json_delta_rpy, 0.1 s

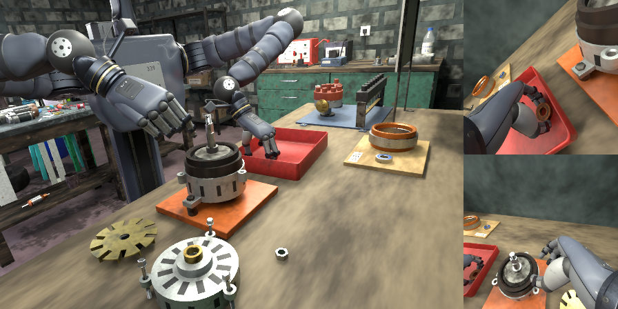R 521 -105 194, -7 55 -83, 99 13 0, 25, tips 15 19 124, 15 74 125, 6 43 74, -10 40 66, -21 39 60. L 448 152 19, 0 0 -100, -97 -26 0, 37, tips 15 -19 124, 24 -71 126, 7 -71 125, -10 -43 56, -22 -42 51. Camera 1002 -344 345, -75 55 -37, 62 78 -9

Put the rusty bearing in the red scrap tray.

{"left": {"grip": 0.51, "thumb": {"thumb_x": 0.0, "thumb_y": 3.4, "thumb_z": -0.1}, "index": {"index_x": 0.0, "index_y": -6.0, "index_z": -0.3}, "middle": {"middle_x": 0.0, "middle_y": -4.0, "middle_z": -0.1}, "ring": {"ring_x": 0.2, "ring_y": 1.3, "ring_z": 2.3}, "little": {"little_x": -0.5, "little_y": 1.0, "little_z": 1.0}}}
